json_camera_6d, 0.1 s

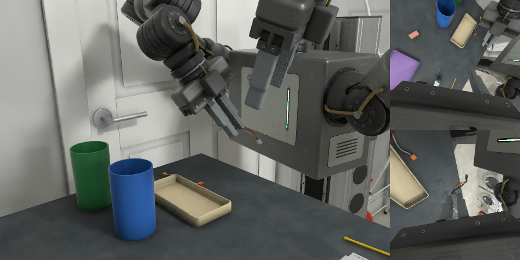R 73 -6 661, 60 76 27, 66 -65 37, 12. L 91 -55 453, -17 79 58, 51 -43 74, 66. Camera 1214, -3 -96 -29
{"right": {"position": [0.073, -0.006, 0.661], "rotation": [-0.452, 0.046, 0.891, 0.661, -0.653, 0.369], "gripper": 0.012}, "left": {"position": [0.091, -0.055, 0.453], "rotation": [-0.844, -0.424, 0.328, 0.508, -0.435, 0.744], "gripper": 0.066}}

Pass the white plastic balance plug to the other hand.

{"right": {"position": [0.065, -0.013, 0.657], "rotation": [-0.275, -0.097, 0.957, 0.735, -0.663, 0.144], "gripper": 0.009}, "left": {"position": [0.087, -0.063, 0.467], "rotation": [-0.723, -0.552, 0.416, 0.659, -0.368, 0.656], "gripper": 0.062}}
